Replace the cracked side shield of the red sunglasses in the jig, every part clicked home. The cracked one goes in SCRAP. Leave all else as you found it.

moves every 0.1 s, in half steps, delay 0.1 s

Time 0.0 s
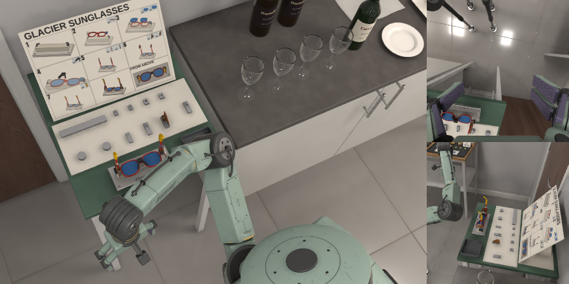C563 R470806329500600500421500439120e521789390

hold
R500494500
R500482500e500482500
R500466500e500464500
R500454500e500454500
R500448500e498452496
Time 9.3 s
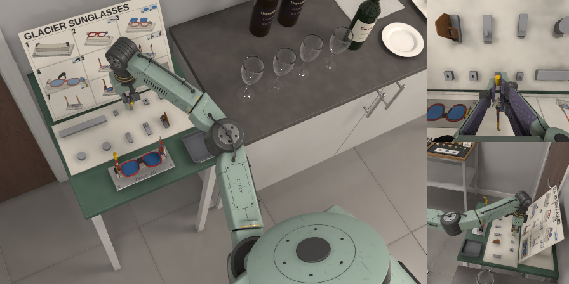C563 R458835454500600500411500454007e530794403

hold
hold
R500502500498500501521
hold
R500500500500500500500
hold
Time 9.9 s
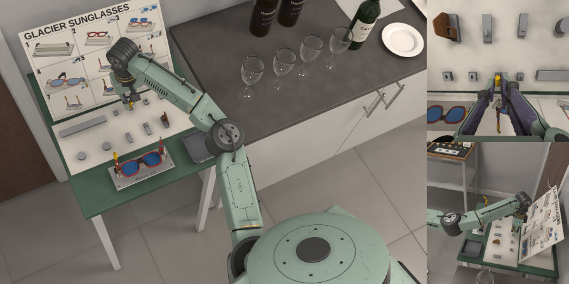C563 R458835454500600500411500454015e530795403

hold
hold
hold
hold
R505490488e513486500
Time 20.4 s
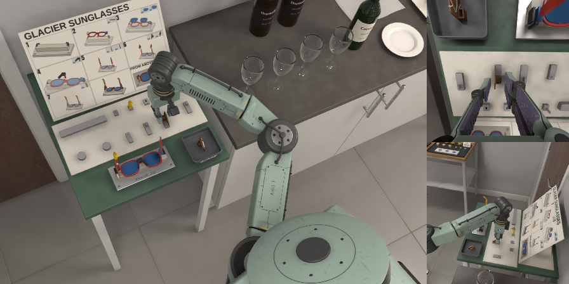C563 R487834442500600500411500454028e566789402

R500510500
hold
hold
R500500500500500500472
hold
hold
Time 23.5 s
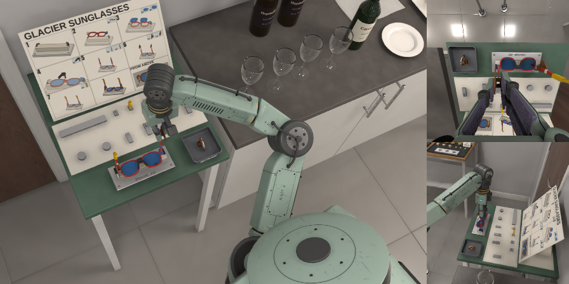C563 R486803410500600501411500454010e570771393

hold
hold
R500504500
R500508500
R500516500
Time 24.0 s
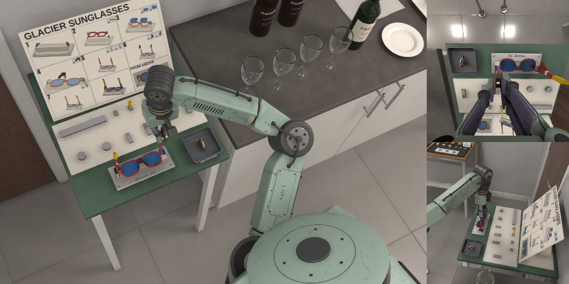C563 R486804410500600500411500454010e570772393

R500522500
R500524500
R500524500
R500522500
R500518500
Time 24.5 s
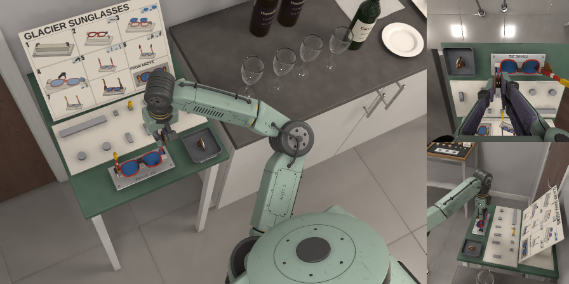C563 R486810410500600500411500454010e571775395

R500512500
hold
hold
hold
R500514500
R502530499e507508501
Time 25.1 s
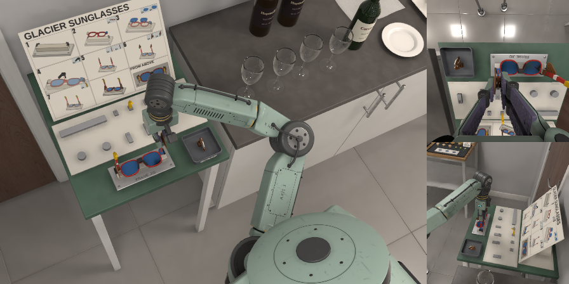C563 R486812410500600500411500454010e572776395

R502546499e511514504
R500550500e510520506
R500550500
R500542500
R500530500
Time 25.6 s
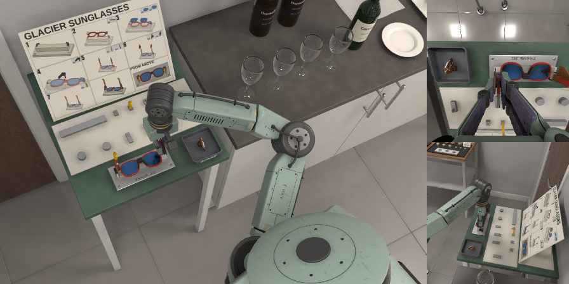C563 R486823410500600500411500454010e574780396

R500522500
R500514500
R500512500
R500514500
R500518500
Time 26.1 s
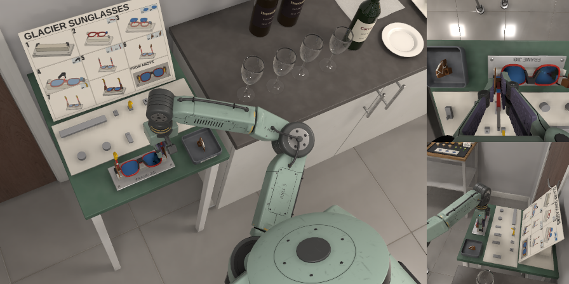C563 R486829410500600500411500454010e574783397

hold
hold
R500506500
R500498500
hold
hold
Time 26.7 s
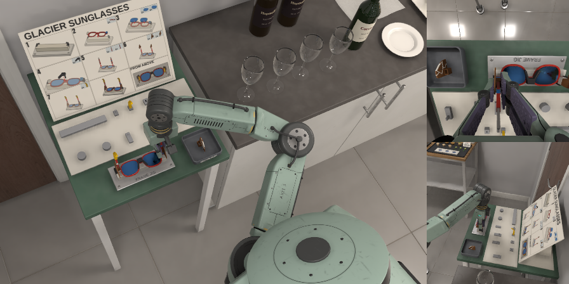C563 R486829410500600500411500454010e574784397

hold
R500498500
R500496500
hold
hold
R500500500
hold
hold
hold
R500500500500500500517
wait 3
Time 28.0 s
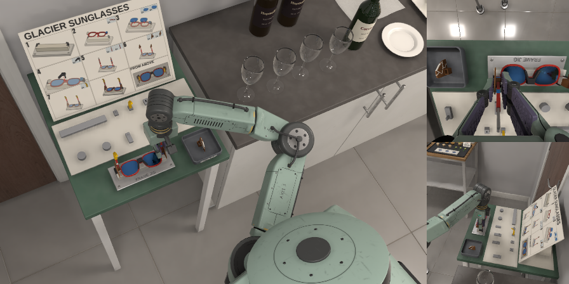C563 R486829410500600500411500454017e574784398

hold
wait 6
R500502500
hold
hold
hold
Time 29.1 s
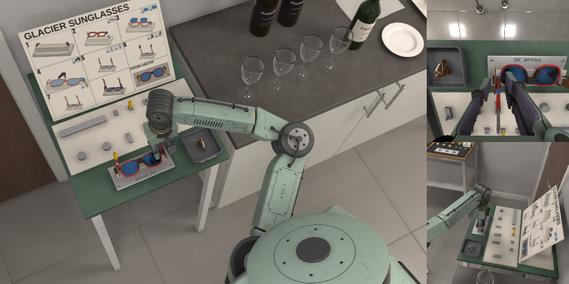C563 R486829410500600500411500454028e574784398

R494496510
R486492522
R474492542
R460494560
R451498571e437500513
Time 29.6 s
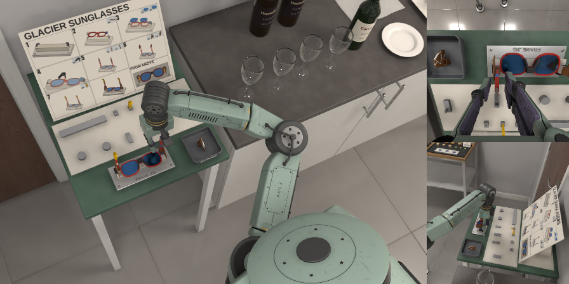C563 R482827417500600500411500454028e570784399

R445500574e430500512
R447502573e429504510
R452504570e430508508
R459506561e442510504
R468508547e453508503
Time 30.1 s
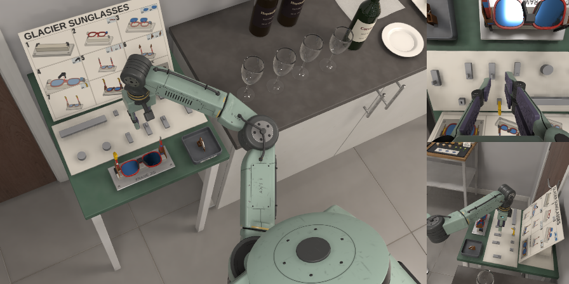C563 R469828436500600499411500454028e552785402

R480508532e470504502
R488506521
R495504512
hold
hold
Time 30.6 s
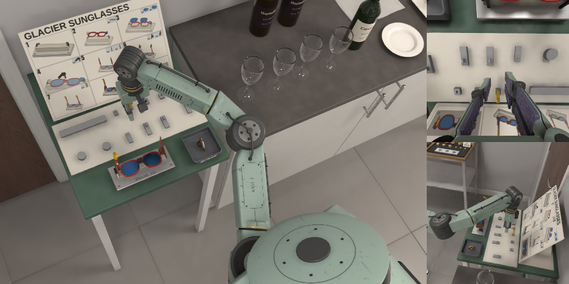C563 R465829442500600500411500454028e543787403

hold
R495504507
R490510516
R485518528
R481524538
R479524539
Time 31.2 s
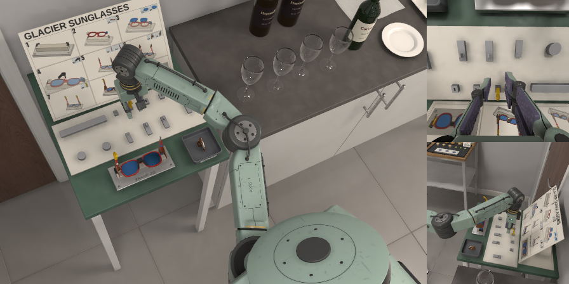C563 R463831446500600500411500454028e540789403

R483520533
R488514521
R492508515
hold
R499500503
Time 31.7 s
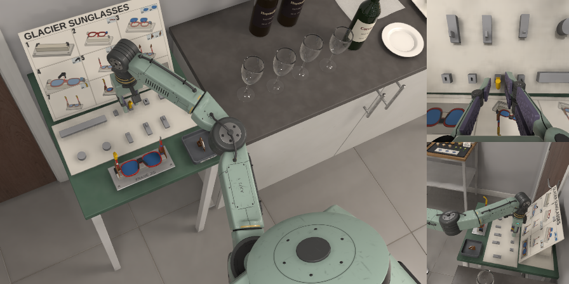C563 R459836453500600500411500454028e531792402

hold
R500500500500500500472
hold
hold
hold
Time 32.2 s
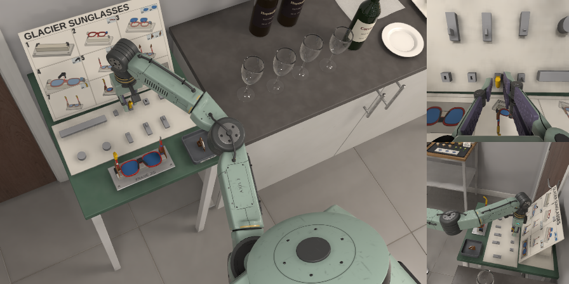C563 R458836454500600500411500454017e531792402

hold
hold
hold
hold
hold
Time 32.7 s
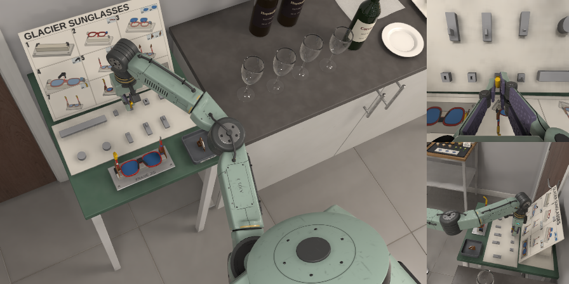C563 R458836454500600500411500454007e531792402

hold
R500492500
R500482500
R500472500
R502464499e494476492
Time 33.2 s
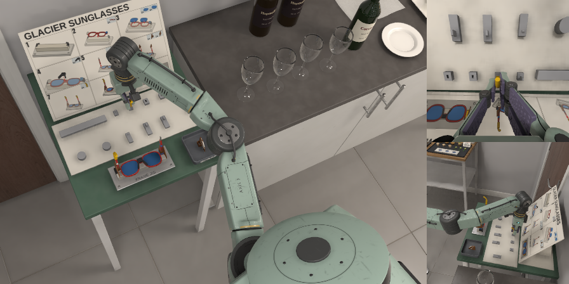C563 R458834454500600500411500454007e530792402

R505450491
R513438480
R526434458
R540436442
R546440430e575464494
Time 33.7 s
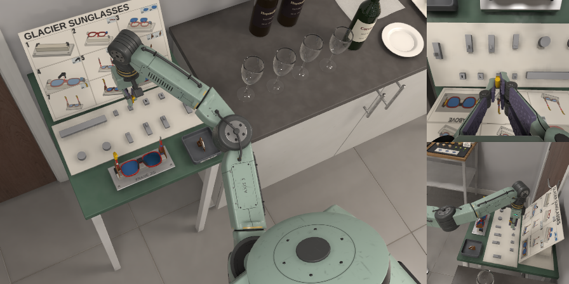C563 R462819447500600501411500454007e534784400

R549446424e575462490
R552452421e573466486
R552456421e568470484
R549460422
R547466423
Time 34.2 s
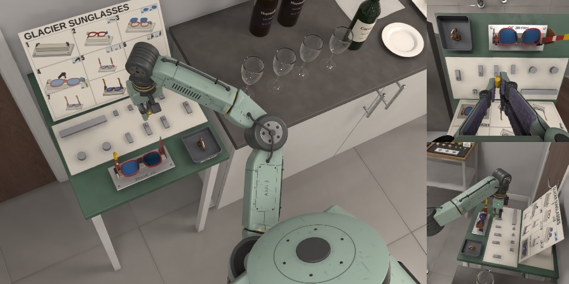C563 R476805427500600501411500454007e555775397

R542480432
R534492447e541492489
R521502465e529494490
R511508477
R505506488
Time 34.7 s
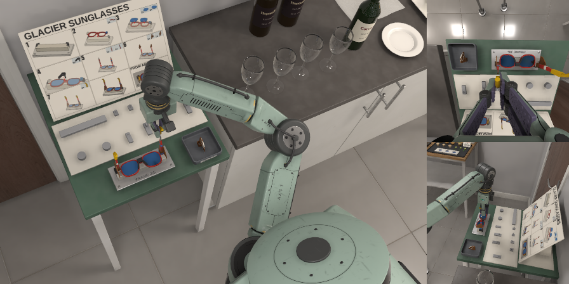C563 R485802412500600500411500454007e567771394

hold
hold
hold
R500502500
R500506500
R500508500
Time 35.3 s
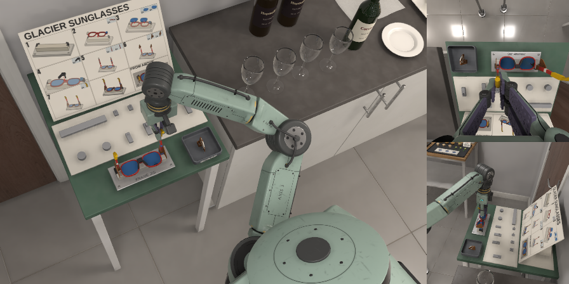C563 R485803411500600500411500454007e568772394

R501510502
R501510502
R500512500
R499512498
R500512500
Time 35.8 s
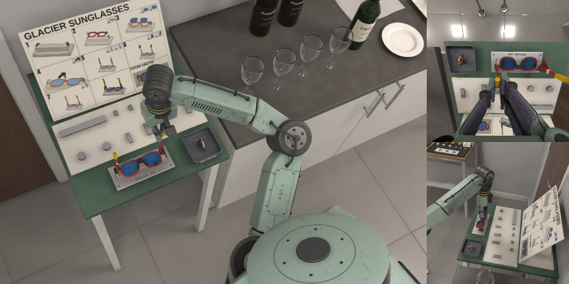C563 R485806411500600500411500454007e569773394

R500510500
R500510500
R500512500
R500512500
R500512500
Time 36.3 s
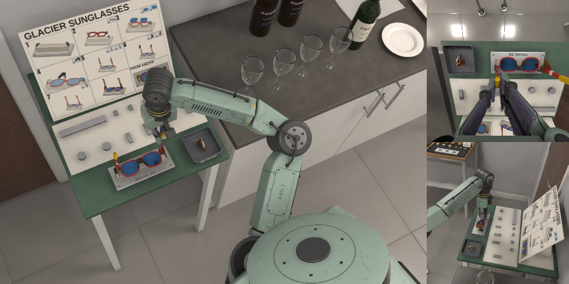C563 R485809411500600500411500454007e570775395

R500510500
R500510500
R500514500
R500518500
hold
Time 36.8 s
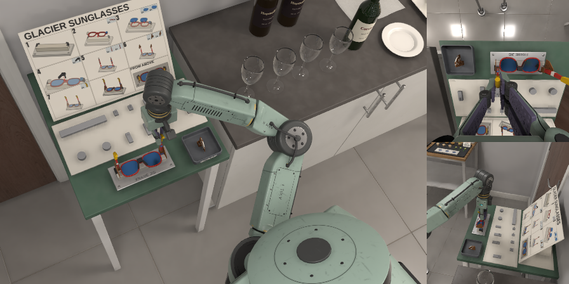C563 R485810411500600500411500454007e570776395

hold
R498506501
R499498503
R500496500
hold
hold
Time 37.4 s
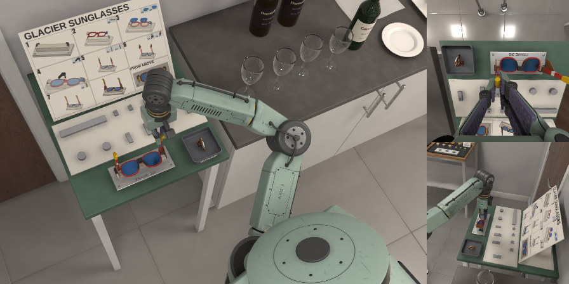C563 R485810412500600500411500454007e570776395

hold
R500500500
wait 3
R500500500500500500521
hold
hold
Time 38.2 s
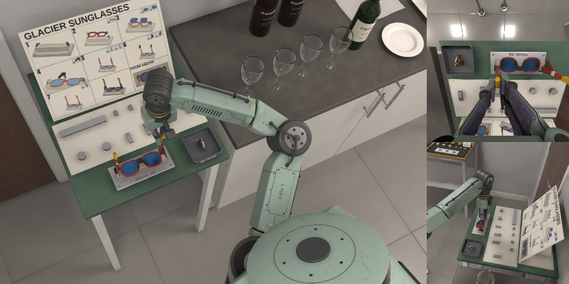C563 R485810412500600500411500454009e570776396

hold
hold
hold
R503498496
R505490488
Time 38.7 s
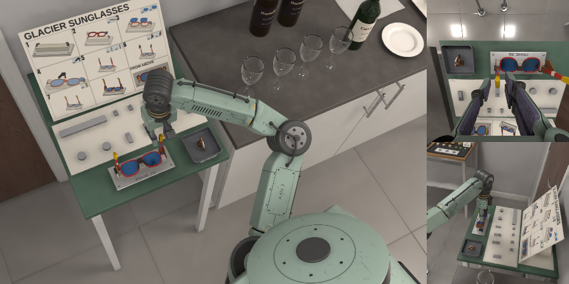C563 R485810411500600500411500454028e570776395

R513480476
R522472458
R529466446
R531460440e529476477
R529462441e526474476
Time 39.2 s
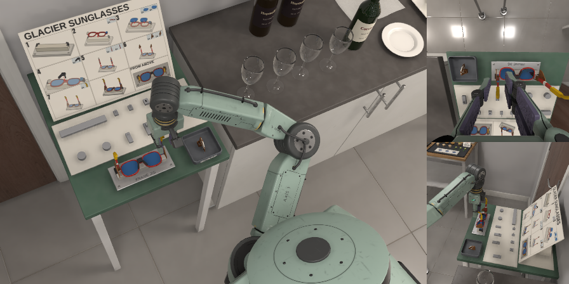C563 R490803401500600500411500454028e574773393

R525468452
R520476463
R513484476
R507490483
hold
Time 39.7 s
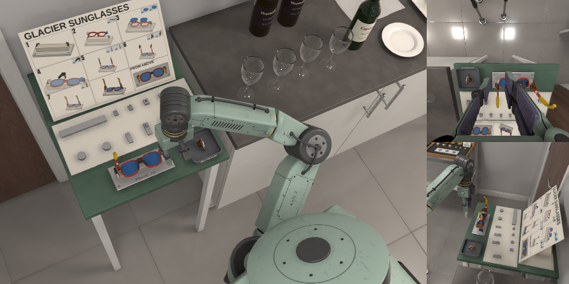C563 R496796391500600500411500454028e580769388

hold
hold
hold
hold
hold
